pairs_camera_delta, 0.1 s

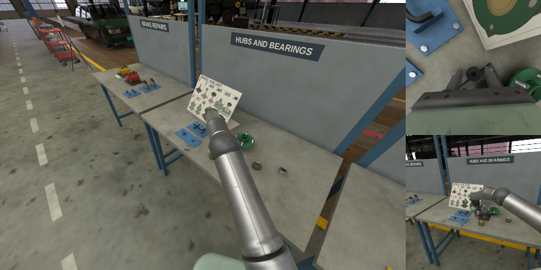R 99 21 991, 23 57 79, 93 -37 0, 52. Camera 698, 0 -75 -66

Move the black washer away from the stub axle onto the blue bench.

grip=-40
